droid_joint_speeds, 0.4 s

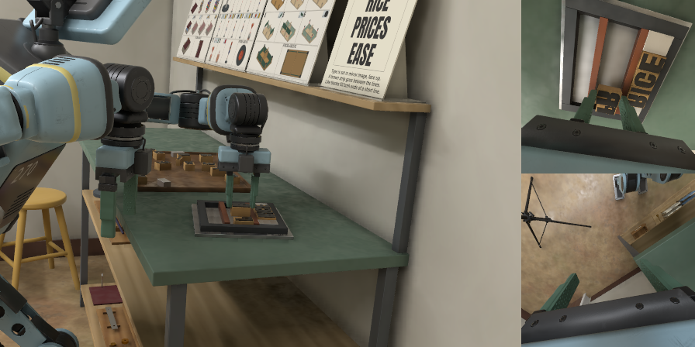R joints 141 71 -91 131 -75 98 -119, 380 -305 118, 0 0 -100, 0 100 0, 110. L joints 119 20 -79 87 86 -99 -12, 549 71 59, 1 0 -100, 98 19 0, 41. Torso joints 319. Base. Camera 625 -1198 410, -3 98 -22, 100 5 8

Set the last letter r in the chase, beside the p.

[0.00, 0.00, 0.00, 0.00, 0.00, 0.00, 0.00, 0.00, -0.03, -0.01, -0.01, -0.01, -0.03, 0.03, -0.01, 0.72, 0.000, 0.000, 0.000, 0.000]
